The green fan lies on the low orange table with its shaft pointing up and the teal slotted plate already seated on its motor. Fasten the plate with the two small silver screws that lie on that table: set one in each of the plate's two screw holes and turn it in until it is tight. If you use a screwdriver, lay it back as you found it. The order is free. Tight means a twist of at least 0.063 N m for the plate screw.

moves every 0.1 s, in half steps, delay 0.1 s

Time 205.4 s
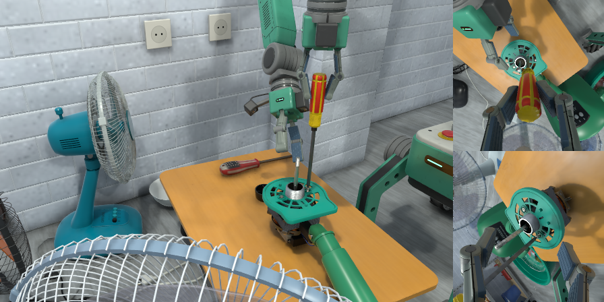C528 R534595427502571430550560563080e536498526 L542557415500600498593499464023e599473361

L502502501500624500500
L501502503500626500500
L502502501500626500500
L502502501500616500500
L502496501500574500500
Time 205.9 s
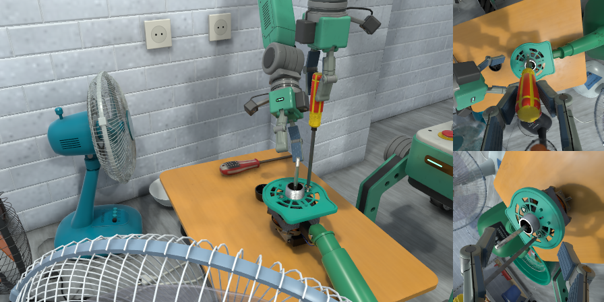C528 R534595427502571430550560563080e536498526 L541557416499600498510498401023e600475360

L502490501500522500500
L503490499499456502500
L502492496499406502500
L502496496502382501500
L503496497502378501500e499492508
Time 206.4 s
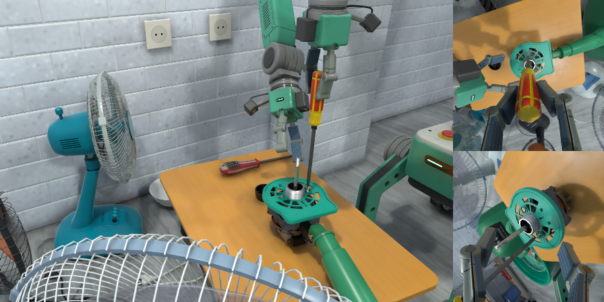C528 R534595426502571430550560563080e536498526 L541557415500600498561499421023e600474361

L503496497500378500500
L503494499500378500500
L503494497500378500500
L505496498499378502500
L504496500499378502500
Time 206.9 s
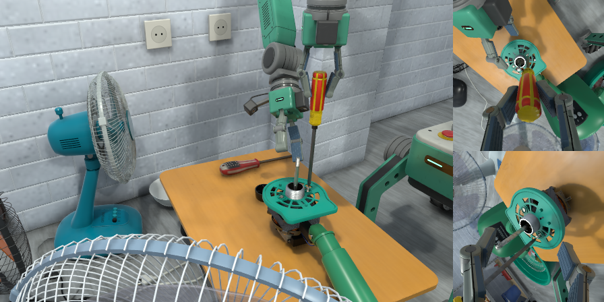C528 R534595426502571430550560563080e536498526 L542556415501600498598499520023e599471362

L504496500501378503500
L504498500502378501500
L504498500500378500500e500484511
L504496502500376500500
L504494502499376502500
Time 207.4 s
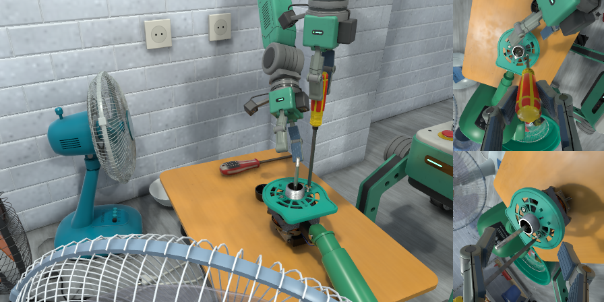C528 R534595427502571430550560563080e536498526 L542556415502600500535499594023e599466363

L504496502499378502500
L502496501500378500500
L503496503502378501500
L502496501499378502500
L502496501499378502500
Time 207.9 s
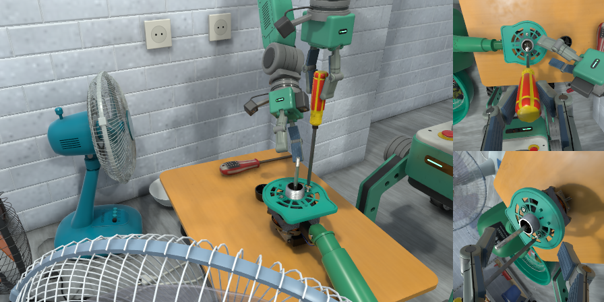C528 R534595426502571430550560563080e536498526 L543556416500600501431499573023e599461366

L501496503500378500500e499478528
L502498501502378501500
L499498502499386502500
L500498500500426500500
hold
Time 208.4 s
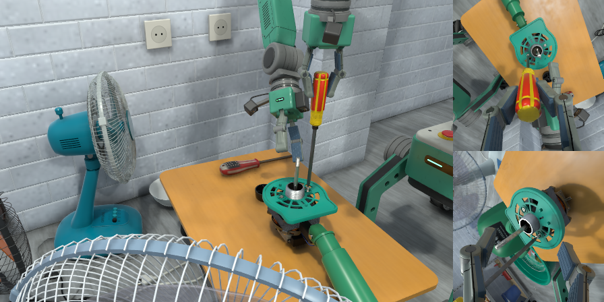C528 R534595427502571430550560563080e536498526 L542557416499600500401499483023e599455373

L503496497500496500500
L503496499
hold
hold
L503498499
L503502499
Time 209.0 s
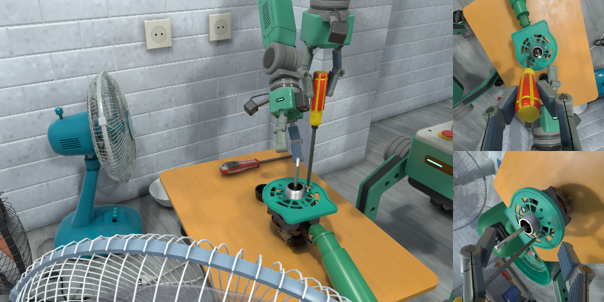C528 R534595426502571430550560563080e536498526 L542557416499600500402499481023e599455373

L503504497500508500500
L503502499500548500500
L505500498500594500500
L505502498500618500500
L503502497500624500500
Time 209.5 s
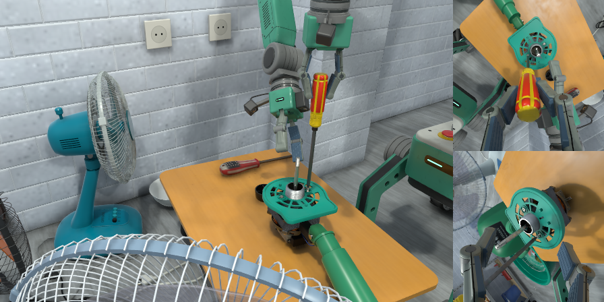C528 R534595427502571430550560563080e536498526 L542557416499600501403499526023e599459369

L503502497501624498500
L503502497501624498500
L503502497500624500500
L503502497501624498500
L502502496501624498500e497526497
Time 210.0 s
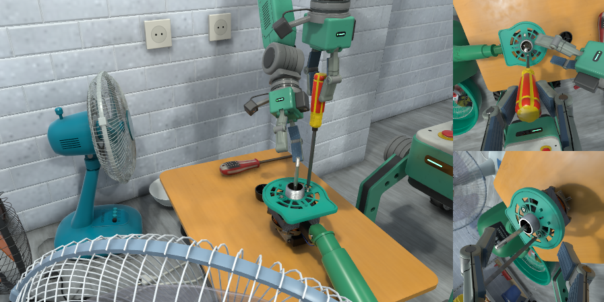C528 R534595427502571430550560563080e536498526 L543557415501600500492500600023e599466364

L502502496501624498500
L502502496501624498500
L501502498500624500500
L501502498500624500500
L500502500500624500500
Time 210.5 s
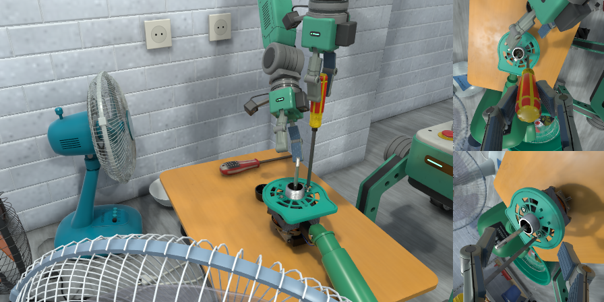C528 R534595426502571430550560563080e536498526 L542557415501600499580500559023e599470362

L500502500498624499500
L500502500500622500500
L500502500501624498500
L500502500500624500500
L501502503500624500500
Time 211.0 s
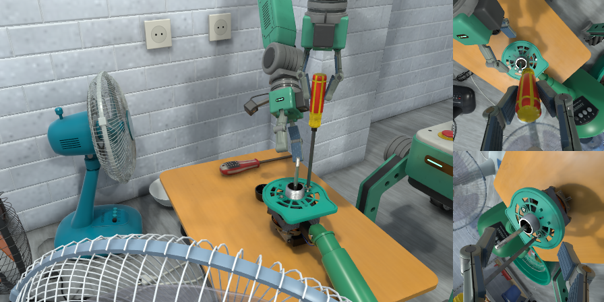C528 R534595426502571430550560563080e536498526 L542558415500600498589499453023e599473361

L502502501500624500500
L502496501500624500500
L502490501500608500500
L502490501500524500500
L503492499500432500500
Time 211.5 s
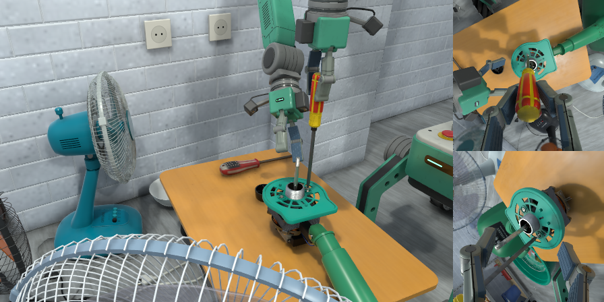C528 R534595426502571430550560563080e536498526 L541557415499600498514499401023e600475360

L503494499500388500500
L502496496499380502500e496486514
L502496496499378502500
L503496497501376503500
L505496498502378501500
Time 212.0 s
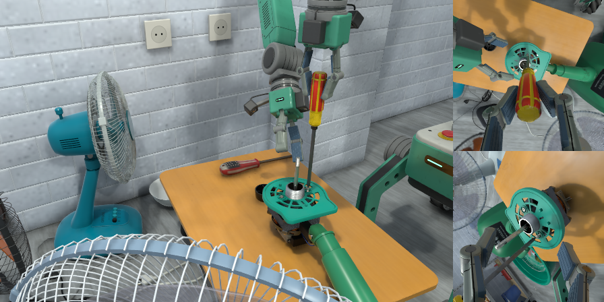C528 R534595427502571430550560563080e536498526 L541556415500600498589499455023e599471362

L505496498500378500500
L504496500500378500500
L504496500499378502500
L504496500501378503500
L504496500502378501500
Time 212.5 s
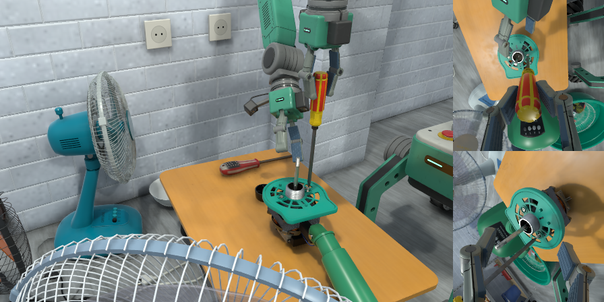C528 R534595426502571430550560563080e536498526 L542557415501600499572500569023e599468362

L504496502502376501500
L504496502500376500500
L504496502500378500500e499478517
L504496502500378500500
L501496503499378502500
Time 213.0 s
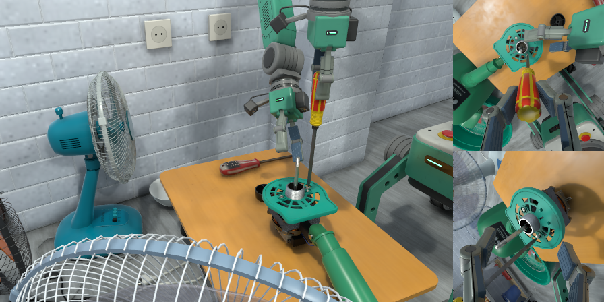C528 R534595426502571430550560563080e536498526 L543557415501600501469499595023e599463365

L501496503499378502500
L502496501500376500500
L502496501500376500500
L499498502500378500500
L499496502499386502500
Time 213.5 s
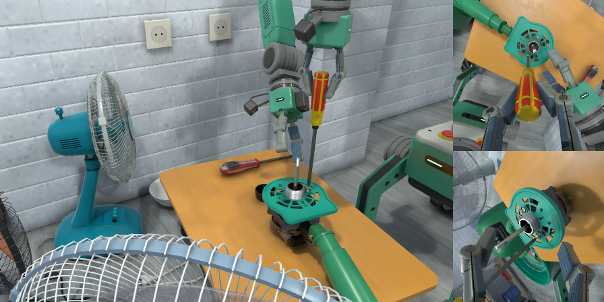C528 R534595426502571430550560563080e536498526 L543557416500600501403499524023e599457370

L500496500499428502500
L503496499500472500500
hold
hold
hold
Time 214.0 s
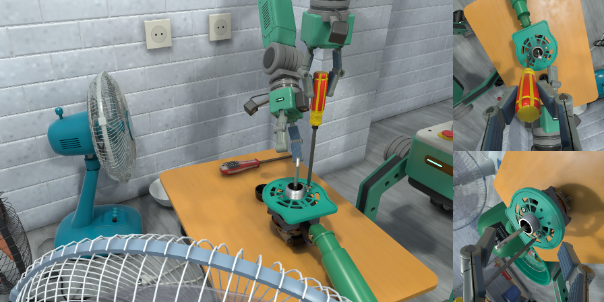C528 R534595427502571430550560563080e536498526 L542557416499600500402499481023e599456372

L500498500
L500502500
L503504499499508502500
L503504499499550502500
L503502497500594500500
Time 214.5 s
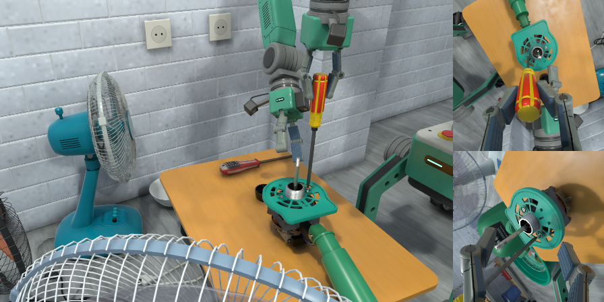C528 R534595427502571430550560563080e536498526 L542558416499600500400499495023e599457372

L503502497502618501500
L504502495502624501500
L503502497500624500500e498530484
L503502497500624500500
L503502497500624500500
